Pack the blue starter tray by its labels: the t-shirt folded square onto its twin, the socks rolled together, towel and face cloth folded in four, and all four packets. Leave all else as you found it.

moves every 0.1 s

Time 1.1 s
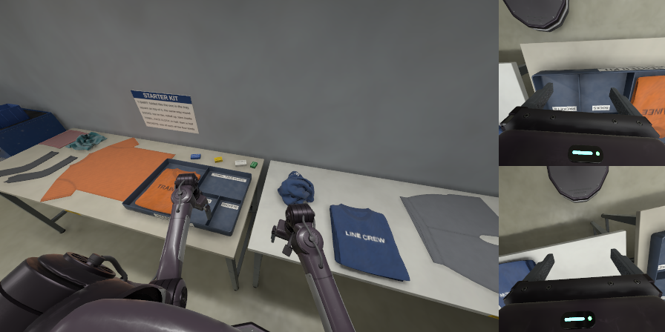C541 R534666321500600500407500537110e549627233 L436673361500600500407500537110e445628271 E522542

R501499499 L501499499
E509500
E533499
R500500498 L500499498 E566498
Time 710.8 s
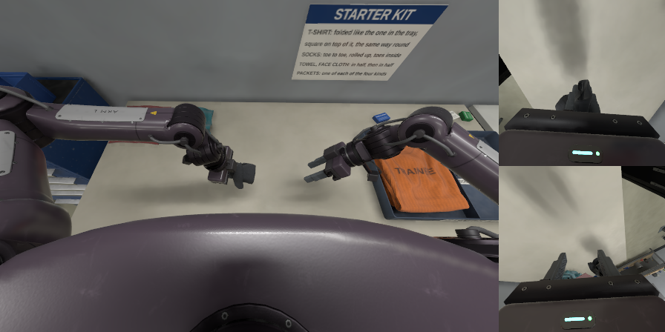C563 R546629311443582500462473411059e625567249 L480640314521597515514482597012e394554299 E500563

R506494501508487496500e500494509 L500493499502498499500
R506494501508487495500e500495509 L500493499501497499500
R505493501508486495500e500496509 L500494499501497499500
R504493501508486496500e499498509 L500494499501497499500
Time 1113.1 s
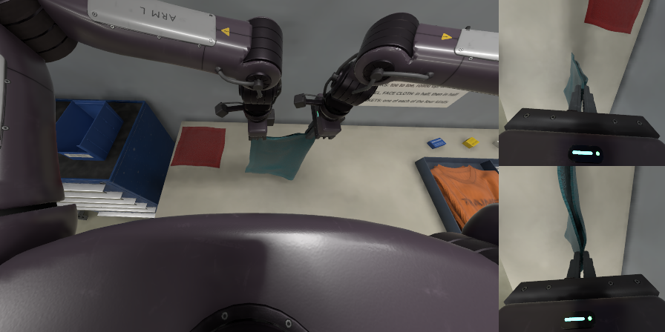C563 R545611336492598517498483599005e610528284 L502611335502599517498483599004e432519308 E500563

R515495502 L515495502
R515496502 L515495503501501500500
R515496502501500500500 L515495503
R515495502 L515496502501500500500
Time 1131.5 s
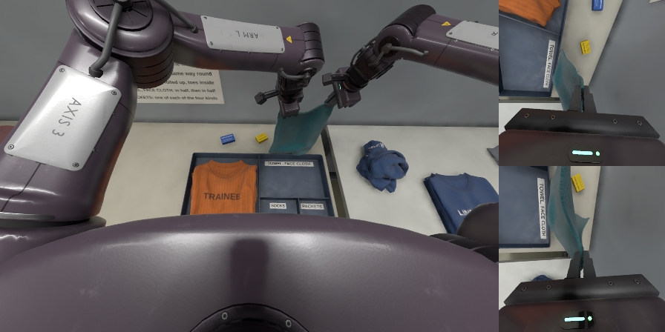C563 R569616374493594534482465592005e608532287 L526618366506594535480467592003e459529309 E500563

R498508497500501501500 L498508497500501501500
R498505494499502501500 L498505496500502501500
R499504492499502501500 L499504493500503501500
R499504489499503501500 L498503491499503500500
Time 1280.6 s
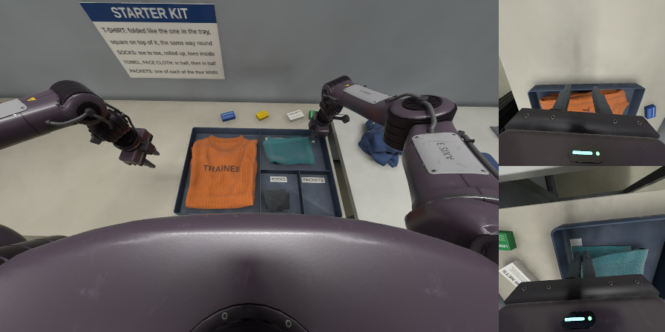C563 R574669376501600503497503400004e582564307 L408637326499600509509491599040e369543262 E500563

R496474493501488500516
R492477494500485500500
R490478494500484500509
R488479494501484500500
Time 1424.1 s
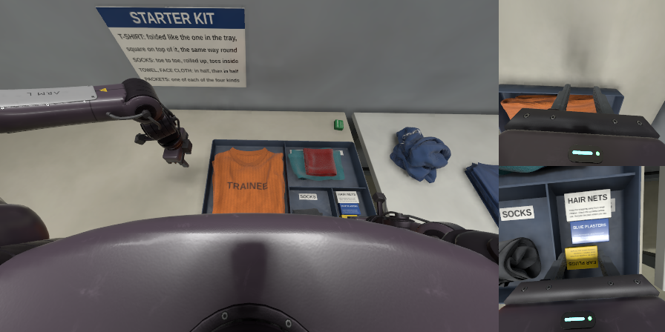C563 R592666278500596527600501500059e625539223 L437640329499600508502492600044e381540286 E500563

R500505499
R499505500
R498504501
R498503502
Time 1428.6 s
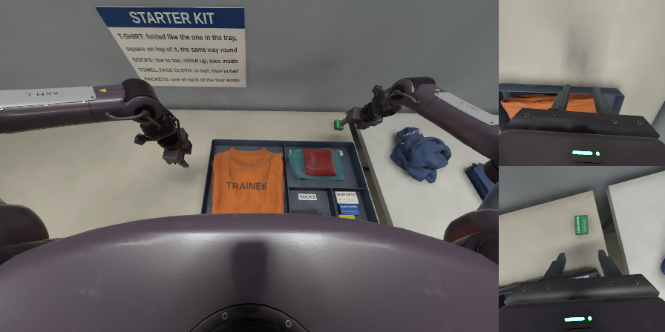C563 R609649380507592538598500482063e615560281 L437640328499600508502492600044e381540285 E500563

R505518535501502499500
R505520534502502500497
R504517527502502500496
R503512518
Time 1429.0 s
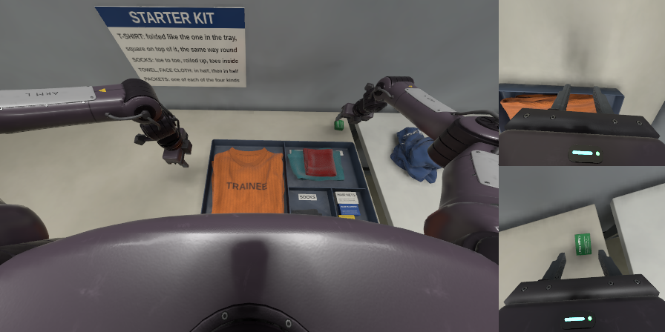C563 R611657394508591540598501480063e601566295 L437640328499600508502492600044e381540285 E500563

R501505508
hold
R500499498
R500499498
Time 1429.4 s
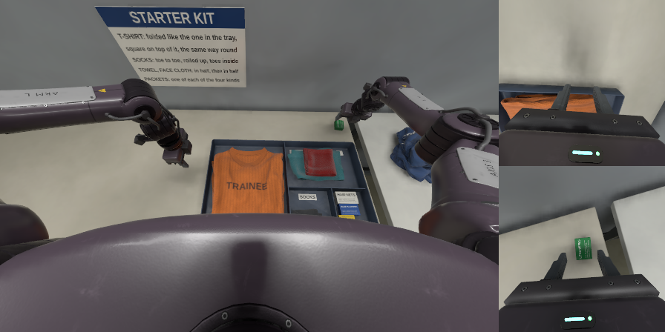C563 R612658396508591540598500480059e597567298 L437640328499600508502492600044e381540285 E500563

hold
hold
hold
hold
R499497497
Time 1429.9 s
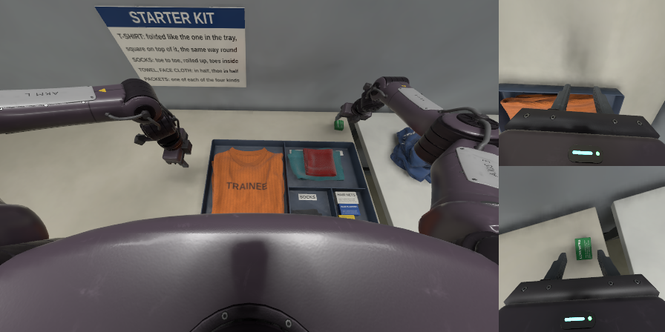C563 R611658396508591540598500480059e596567298 L437640328499600508502492600044e381540285 E500563

hold
hold
hold
R499503499
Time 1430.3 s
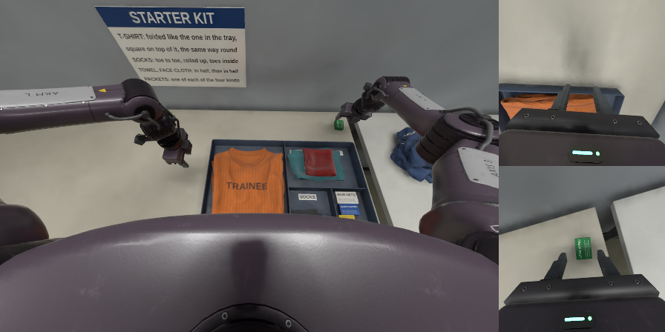C563 R611658396508591540598500480059e597567298 L437640328499600508502492600044e381540285 E500563

R500508501
R500514503
R500517503e462515519
R500517501e458515517
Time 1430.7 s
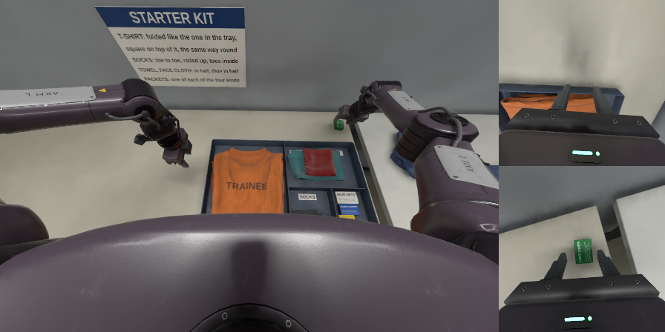C563 R612664398508591540598501480059e587571303 L437640328499600508502492600044e381540285 E500563

R502511502501500499500e465514512
R502505503e475516504
R500505502501499499500e488514499
R498506500e499508497
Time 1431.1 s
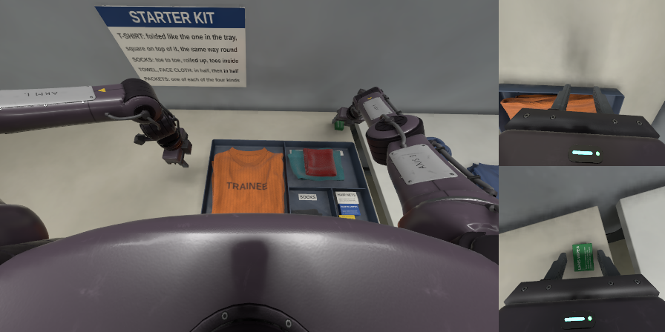C563 R613668401508591541598500481059e577577305 L437639328499600508502492600044e381540285 E500563

R499507495499500500500e504504497
Re502503498
hold
R499498495
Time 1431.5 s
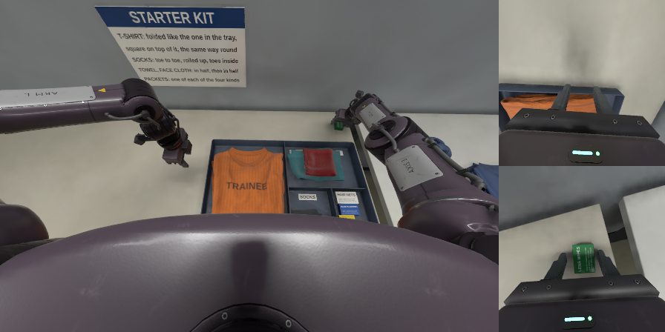C563 R612671400508591540598500481059e578577304 L437639328499600508502492600044e381540285 E500563

R499498495
hold
hold
hold
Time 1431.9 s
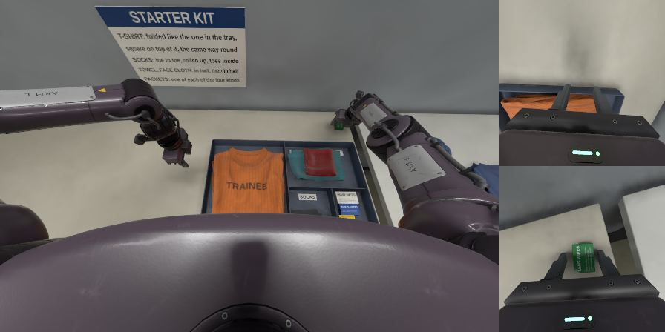C563 R613671400508591540598500481059e578577305 L437639328499600508502492600044e381540285 E500563

R500498496
hold
hold
R499497495500500500497
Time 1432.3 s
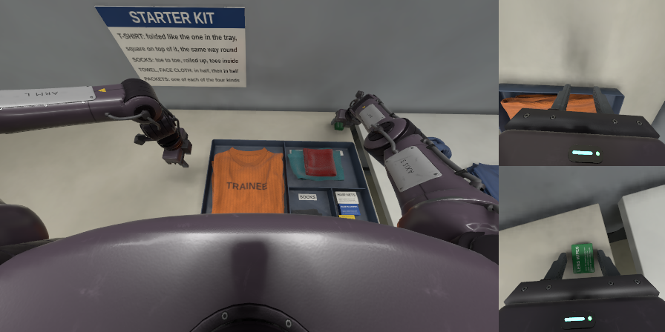C563 R613671400508591540598500481059e578578304 L437639328499600508502492600044e381540285 E500563

R499497495500500500496
R499497496
hold
R498498496500500500497
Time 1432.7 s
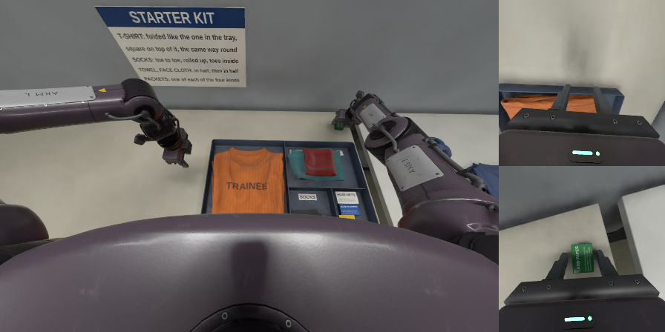C563 R613671400508591540598500481052e578578304 L437639328499600508502492600044e381540285 E500563

hold
R499497496500500500497
R499497496
R498498496500500500497
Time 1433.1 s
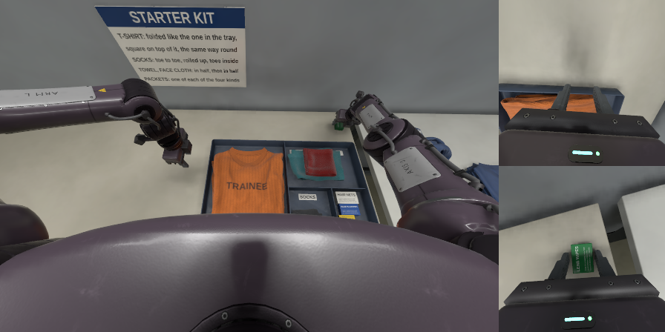C563 R613671400508591540598500481046e577579304 L437639328499600508502492600044e381540285 E500563

hold
R498497496500500500497
hold
R499497496501500500497
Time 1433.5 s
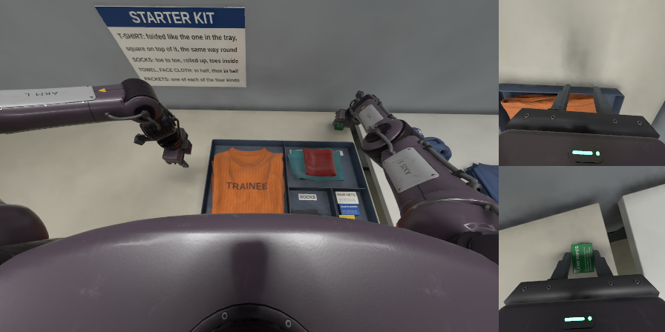C563 R613671400508591540598500481040e577579304 L437639328499600508502492600044e381540285 E500563

hold
R499497496500500500497
hold
hold
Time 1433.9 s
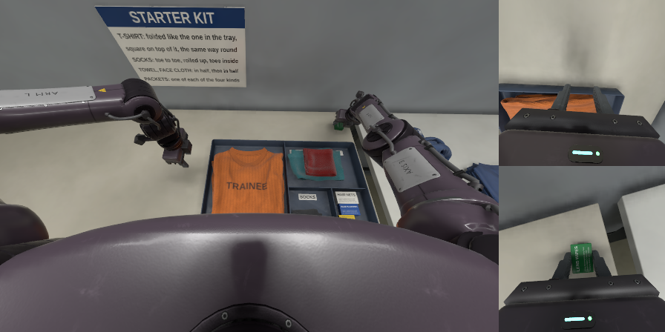C563 R613671400508591540598500481039e577579304 L437639328499600508502492600044e381540285 E500563

hold
hold
R500496495
R500488494
R499477493
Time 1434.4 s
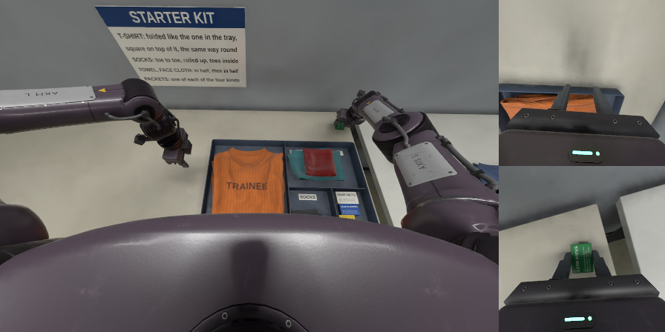C563 R613668400508591540598500481039e580574305 L437640328499600508502492600044e381540285 E500563

R497466490e536457496
R496464484e537465487
R494467476499498501500e538471479
R494472467499497500500e538474472
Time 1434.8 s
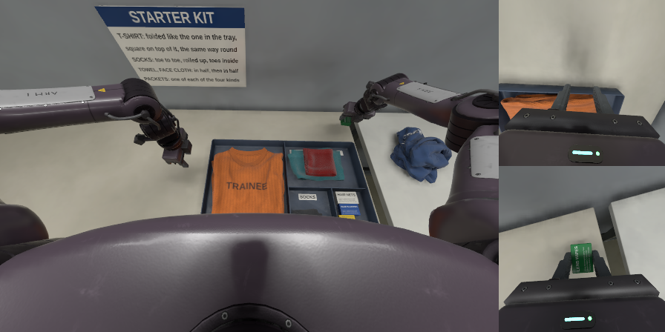C563 R612654392508591540598500482039e599556299 L437639328499600508502492600044e381540285 E500563

R494477459500497500500e539480466
R494482454500497501500e535483462
R494488452
R494494452499498501500
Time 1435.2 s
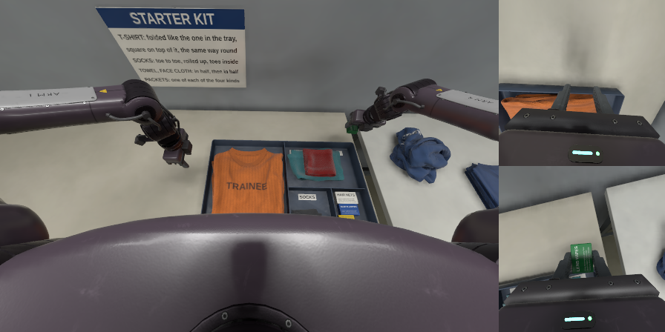C563 R610647373506591541599500485039e615548281 L437640328499600508502492600044e381541285 E500563

R494499453499498500500
R494500456499498500500
R493501456499498501500
R493500455500498501500
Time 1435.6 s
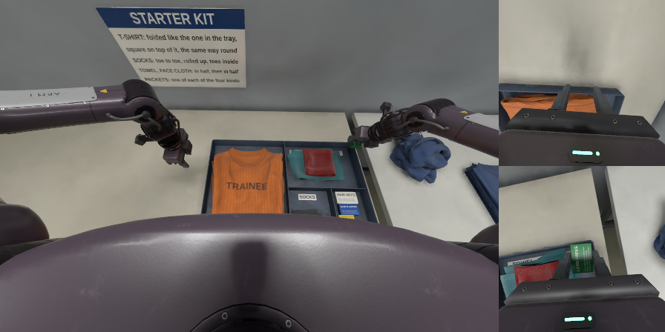C563 R608647354504591540599500488039e624548264 L437640328499600508502492600044e381541285 E500563

R494499455500498500500
R494499455500498500500
R493500455500498500500
R493500455500498500500
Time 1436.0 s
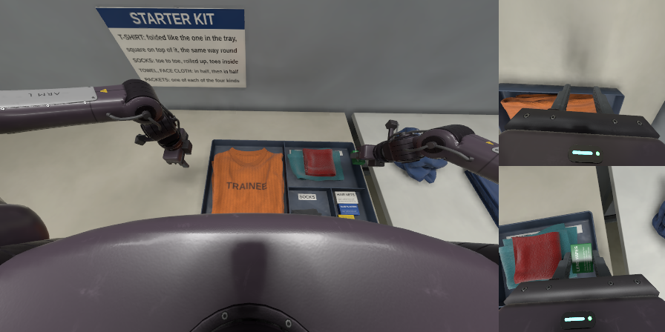C563 R606647337504591541600500491039e627550245 L437640329499600508502492600044e381541286 E500563

R493499455499498500500e500507457
R494499454499498500500
R495500455500498500500
R495500455500498500500
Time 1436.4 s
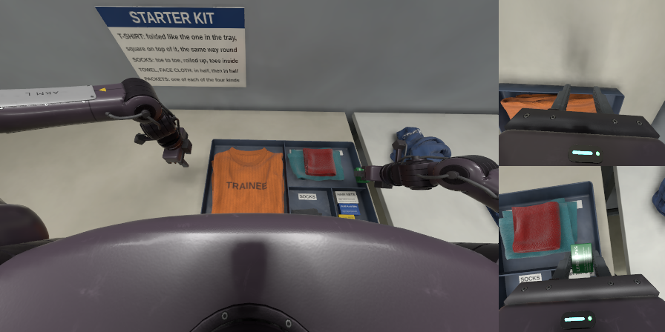C563 R603646315502591541600500494039e626552224 L437639329499600508502492600044e381540286 E500563

R496499456500498500500e486499455
R497500456500498500500e483497454
R497501456500498500500e479494457
R498503456e478491458
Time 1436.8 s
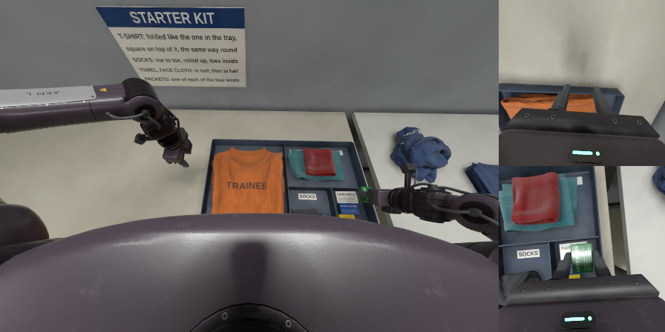C563 R602647296501591541600500497039e618550204 L437639329499600508502492600044e381540286 E500563

R498506457500499500500
R498510457500499501500e482475477
R499512456500499501500e488465490
R501513458500499500500e494463500
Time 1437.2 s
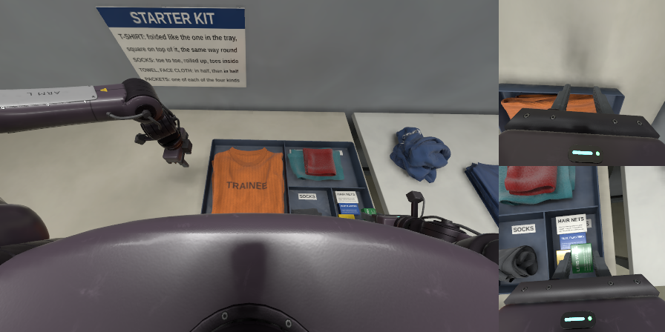C563 R602651278500591541600500499039e610540193 L437640329499600508502492600044e381540287 E500563

R500511466e499471506
R500507476e501481507
R500504487e502491506
R500501495
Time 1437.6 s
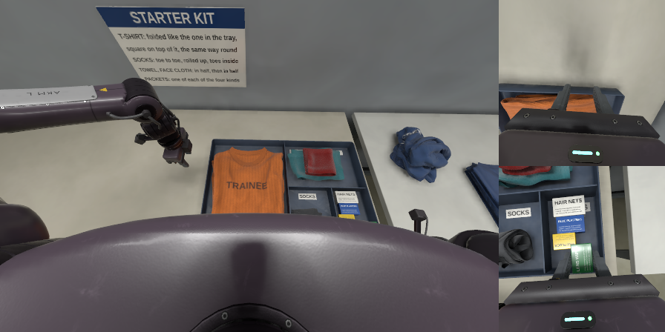C563 R602654269500591541600500499039e609530195 L437640329499600508502492600044e381540287 E500563

hold
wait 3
R500500500
R500501501
R500501501500499500500
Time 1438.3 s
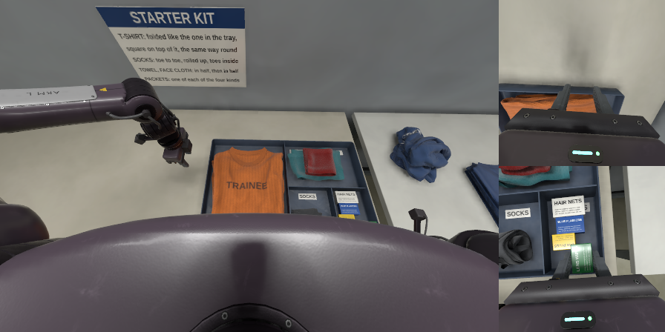C563 R603655270500591541600500499039e610531195 L437639329499600508502492600044e381540286 E500563

hold
R499499499
hold
R499500499
R501503499
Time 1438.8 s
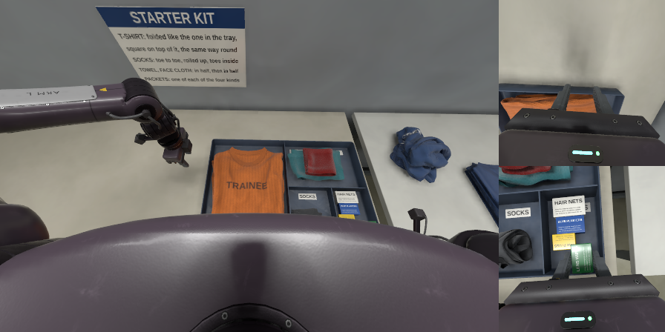C563 R603655270500591541600500500039e610531196 L437639329499600508502492600044e381540286 E500563

R502506499e508501510
R503510499e512501516
R504513499e512505516
R503511500e508507509
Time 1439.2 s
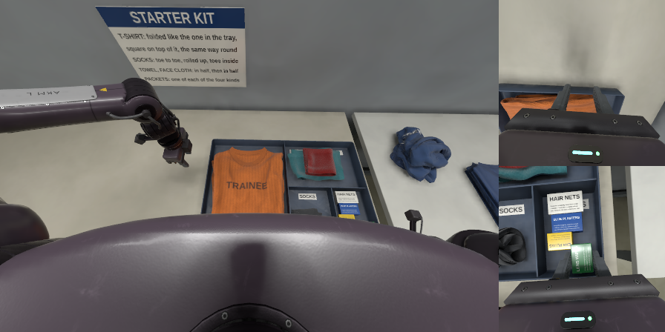C563 R604660270500591541600500500039e614532201 L437639329499600508502492600044e381540286 E500563

R502507499
hold
hold
hold
hold
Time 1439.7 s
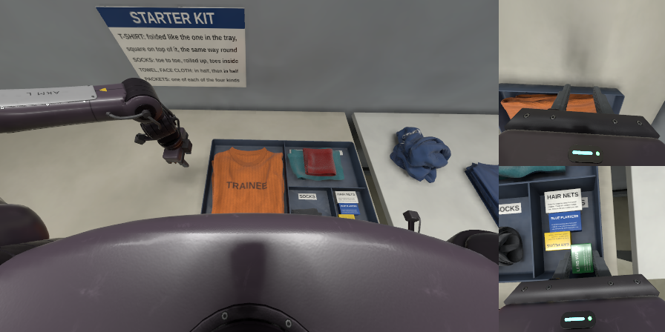C563 R604661270500591541600500500039e615533202 L437639329499600508502492600044e381540286 E500563

R500500500
R500502499
R499504499
R499504499
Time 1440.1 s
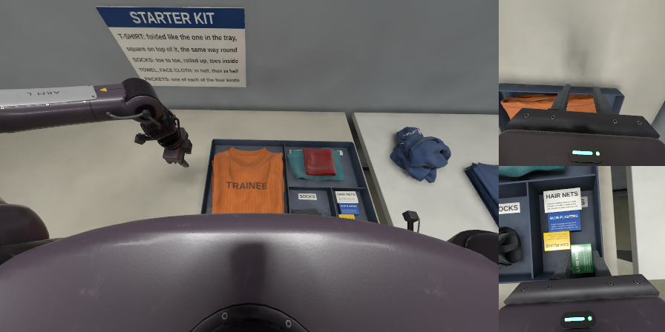C563 R605662270500591541600500500039e616534203 L437640329499600508502492600044e381540286 E500563

R499505499
R500505499
R500505499
R499504499e505502509
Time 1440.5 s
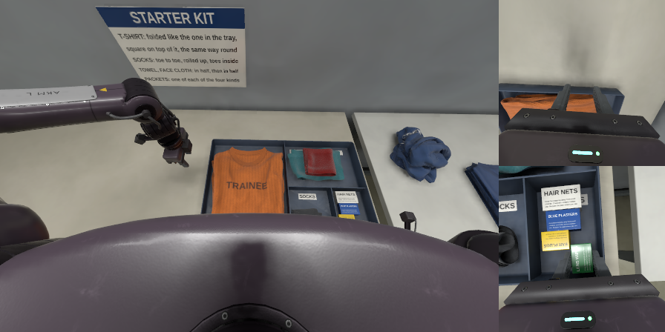C563 R605665270500591541600500500039e617536204 L437640329499600508502492600044e381540286 E500563

R498503499e506500512
R497502499e505500510
R495502499e504501507
R494501499e504500507
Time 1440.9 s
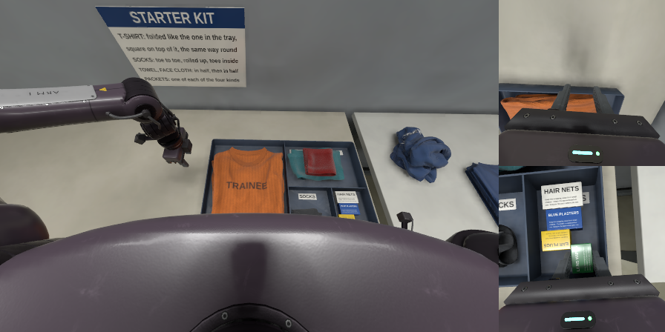C563 R604666270500591541600500500039e619536208 L437639329499600508502492600044e381540286 E500563

R493500499e504500509
R495500499e504499509
R496502499e504501508
R498504499e505502510
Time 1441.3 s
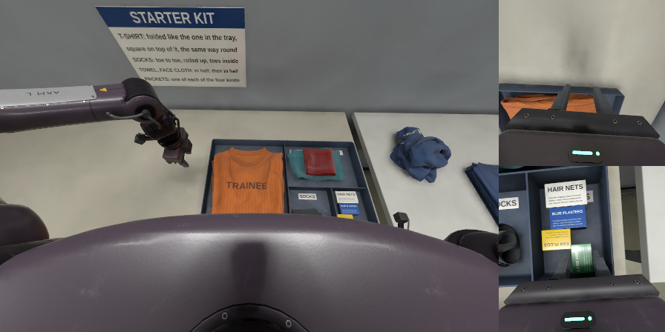C563 R601667270500591541600500500039e621536212 L437639329499600508502492600044e381540286 E500563

R499505499e505503511
R499504499e504503509
R500504499e504503510
R500503499e504502510
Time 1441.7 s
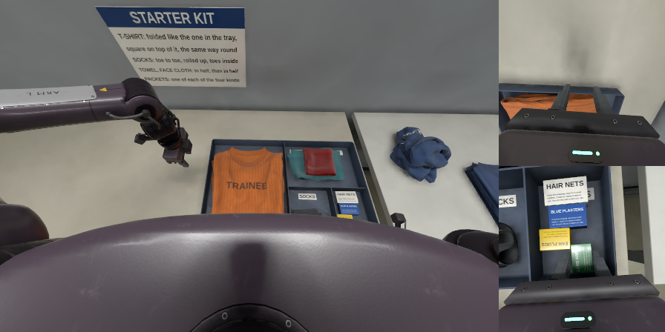C563 R601669270500591541600500500039e623537216 L437639329499600508502492600044e381540286 E500563

hold
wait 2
R499500499500500500508
hold
hold
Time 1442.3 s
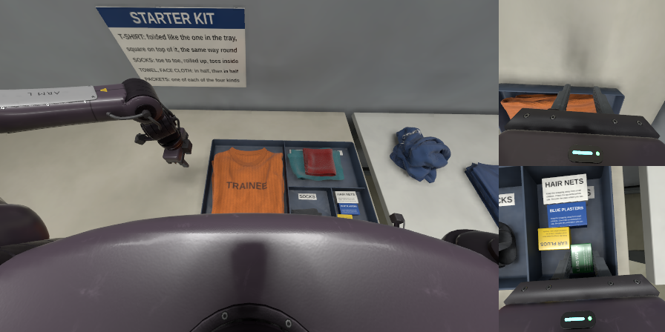C563 R601670269500591541600500500039e623537218 L437640329499600508502492600044e381540286 E500563

hold
hold
hold
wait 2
R499490498e497492497
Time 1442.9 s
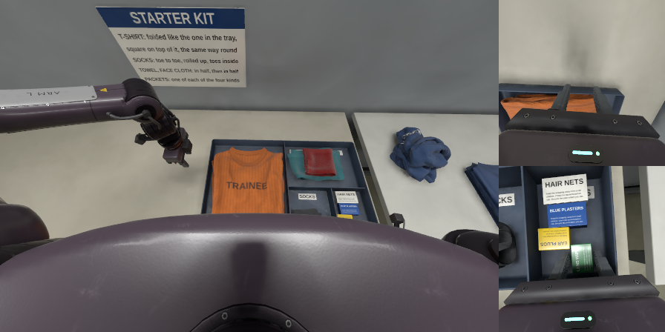C563 R601670269500591541600500500047e623537218 L437640329499600508502492600044e381540286 E500563

R499481497e494482494
R499473497
R499467499500500500505
R501465504
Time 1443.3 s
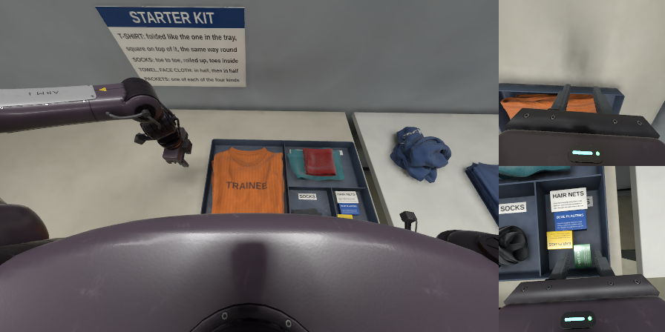C563 R601658269500591541600500500047e618526212 L437639329499600508502492600044e381540286 E500563

R502468511499500500509
R503470520498500500500
R504471526498500500504e493492494
R505472527498500500500
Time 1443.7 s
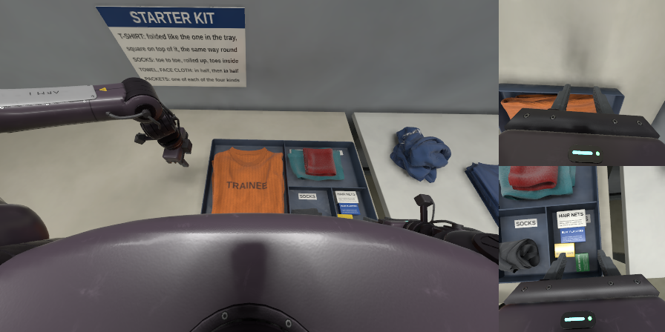C563 R603645277500592538600500500060e613519208 L437639329499600508502492600044e381540286 E500563

R506474527498500500506
R506475526
R506475527499500500505
R507476527
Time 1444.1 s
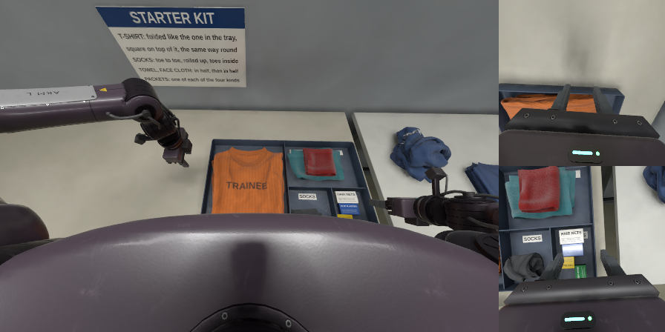C563 R605634289500593536600500500071e613518208 L437639329499600508502492600044e381540286 E500563

R507477528499500500506
R508478529e511512511
R509480528499500500503
R507484523
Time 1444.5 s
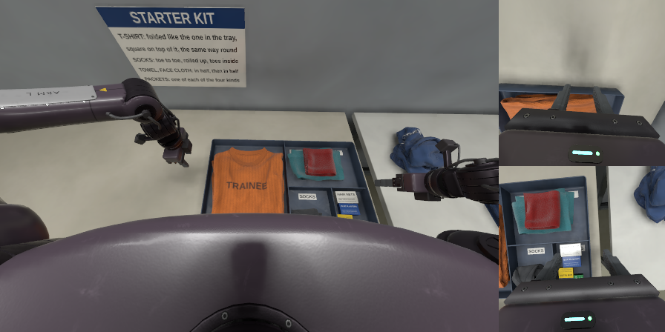C563 R609624302500594534600500500080e617522213 L437640329499600508502492600044e381540286 E500563

R505489516
R502494508
hold
hold
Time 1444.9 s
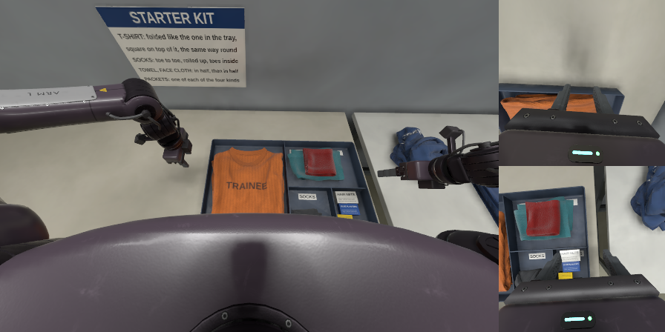C563 R610622307500594534600500500080e619524215 L437640329499600508502492600044e381540286 E500563

hold
R500499499 L499499499
R500495499e501497502 L499495499e500497501
R500487499e501489502 L500487499e501489501
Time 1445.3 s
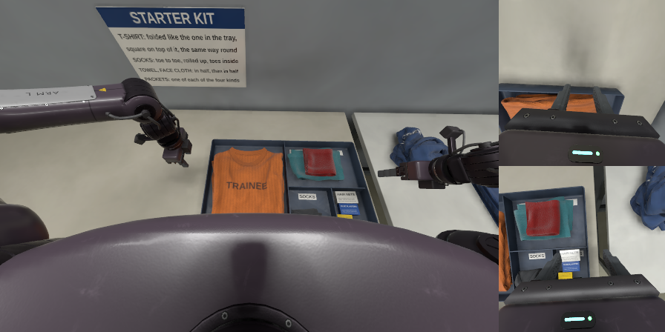C563 R611622307500594534600500500080e619524215 L437639329499600508502492600044e381540286 E500563

R499479499e501482501 L500480499e501481501
R499474498e500479501 L499475499e500478500
R499473498e500479500 L499474499e500477500
R499476499e501480502 L499477499e501478501
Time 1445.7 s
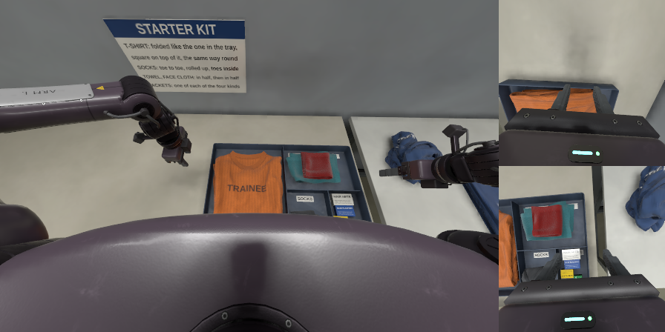C563 R611620307500594534600500500080e619523215 L437638329499600508502492600044e381540286 E500563

R499478499e501480503 L499479499e501479501
R499480499e501481503 L499480499e501480501
R499484499e502483504 L499484499e501482502
R499492499e503488505 L500492498e502488503
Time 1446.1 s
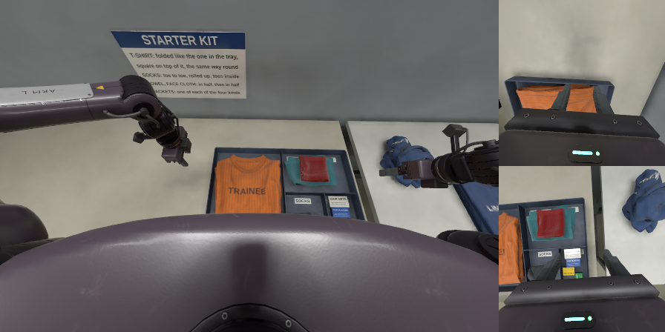C563 R611620307500594534600500500080e619522215 L437638329499600508502492600044e381539286 E500563

hold
hold
hold
hold
